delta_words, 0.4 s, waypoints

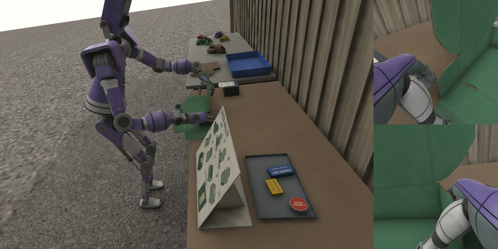R 17 731 1203, 31 69 66, 95 -23 -20, 96, tips 25 -14 123, 21 98 126, 4 106 125, -13 107 122. L 42 704 1517, -22 88 -41, -84 5 55, 69, tips 15 -5 125, 21 -89 126, 4 -90 125, -12 -90 122. Base. Camera 1532, -7 53 84, 99 13 0

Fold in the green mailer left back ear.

R left 4 down 14 away 2 tipnear 2 ccw 1 tipright 2 close 11t471506498i501496501m501500500r500500500 L left 58 down 1 near 29 tipnear 1 ccw 6 tipright 9 open 1t500500500i500500500m500500500r500500500 B500500500
